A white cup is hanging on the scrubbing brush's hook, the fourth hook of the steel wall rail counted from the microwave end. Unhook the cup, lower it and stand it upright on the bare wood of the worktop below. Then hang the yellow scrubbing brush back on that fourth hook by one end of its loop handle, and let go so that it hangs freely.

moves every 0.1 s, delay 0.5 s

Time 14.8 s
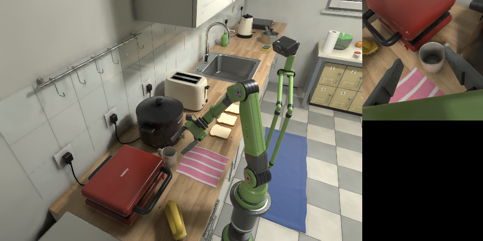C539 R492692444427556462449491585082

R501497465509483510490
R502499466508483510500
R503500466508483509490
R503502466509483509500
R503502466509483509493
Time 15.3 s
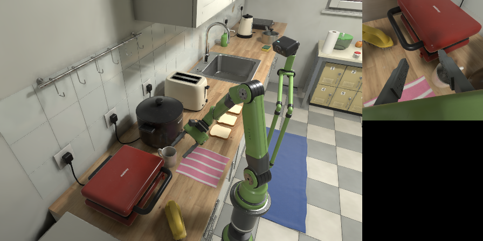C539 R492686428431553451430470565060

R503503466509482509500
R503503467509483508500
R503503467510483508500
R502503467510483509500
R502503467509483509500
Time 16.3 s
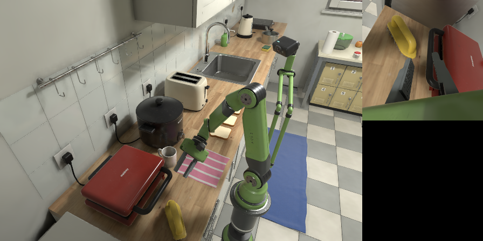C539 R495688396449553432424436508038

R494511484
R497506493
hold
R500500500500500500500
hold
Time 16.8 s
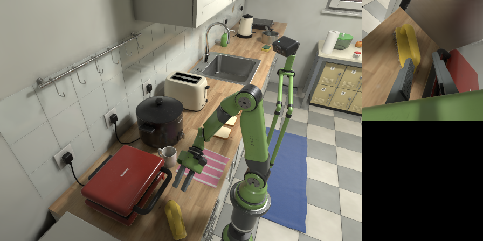C539 R494691381458553427436425483038

R500501501
R502507505
R502514506
R498521500
R493523491
R491521485
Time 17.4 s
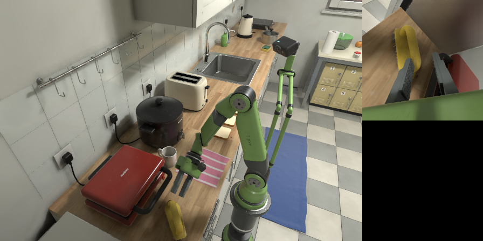C539 R492693378458552426438424481038

R491516484
R492511486
R494508489
hold
R499502498
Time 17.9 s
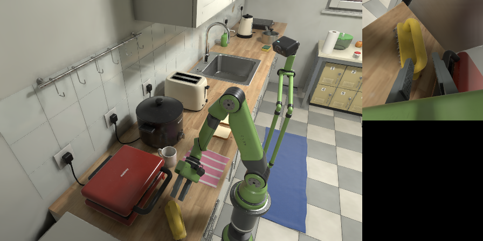C539 R491701377458552426438424481038

hold
hold
R500500500500500500462
hold
hold
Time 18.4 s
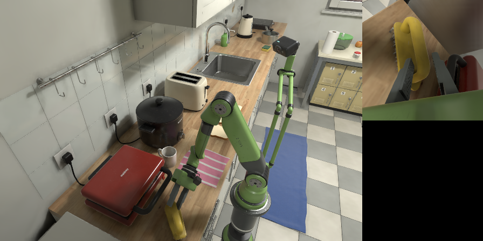C539 R489706372458552426438424481038

hold
R500500500
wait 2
R500492500
R500482500
R499466500
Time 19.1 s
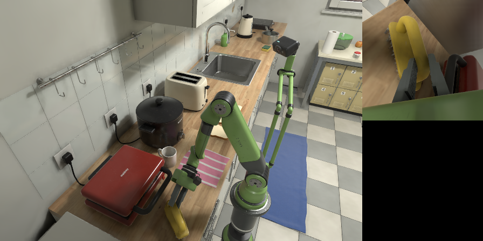C539 R489706372458552426438424481023

R499453500
R499443501
R498440503499502501500
R492442512495505501500
R485446523490509500500
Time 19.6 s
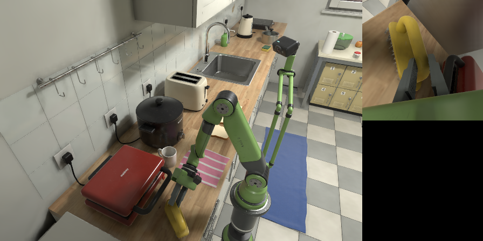C539 R489703372458553426438424481023

R478453534486512501500
R475459540484514502500
R474464544483514503500
R475468546483513503500
R476470549483513504500
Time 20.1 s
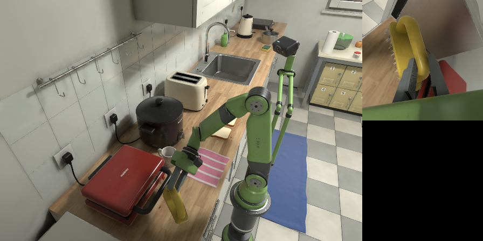C539 R488678373456551426438423483023

R477472551483513504500
R478473552483512505500
R478473554483512505500
R479474554482512505500
R480475555482512505500
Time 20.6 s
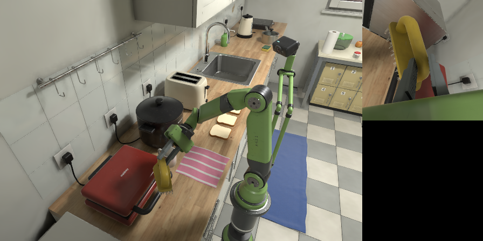C539 R477659392440532427440422515023

R480475556482512505500
R480475555482512505500
R480475555482512504500
R481475554482511504500
R482475555482511504500
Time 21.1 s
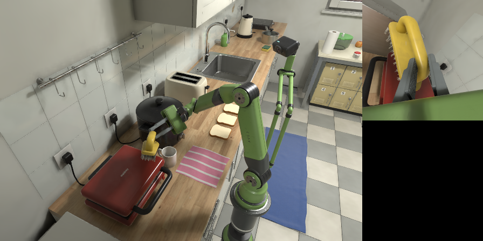C539 R466646416425508434451427547023

R482475556482511505500
R483476556482511506500
R485476557482511506500
R486478559482511506500
R486478562483511506500
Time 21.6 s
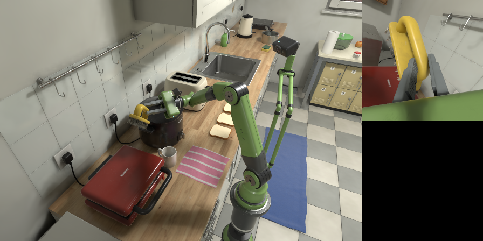C539 R457635442415485450467442574023

R481483558485510506500
R476486552488508505500
R473492537492505503500
R475496524
R482499510
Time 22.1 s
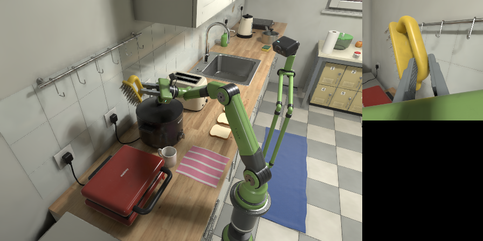C539 R449623469410466472485464592023

hold
hold
hold
hold
R497500502498500499500
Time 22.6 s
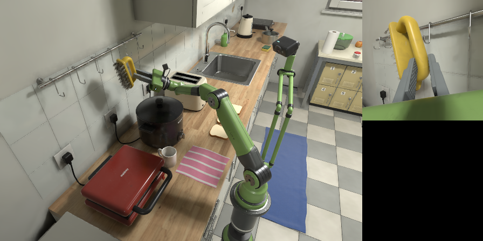C539 R439618490411457487496479598023

R494500505496499497500
R490501508494498495500
R489501509494499495500
R488501510496500496500
R488501509
R489502509
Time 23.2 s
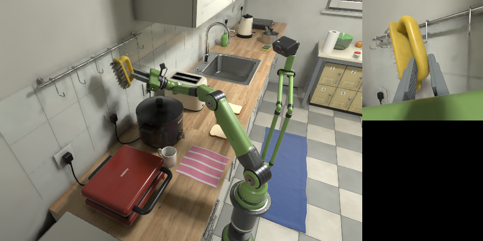C539 R437618491410457488497480598023

R490503508
R492503506
R494504504
R497506503
R498506502
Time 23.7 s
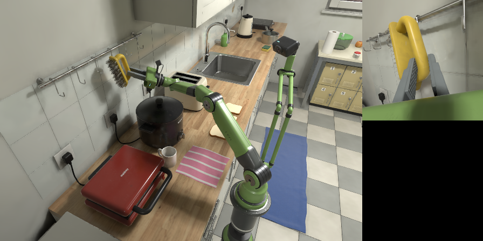C539 R432618495408463490494487599023

hold
R500501500
hold
hold
R501500500500499500521
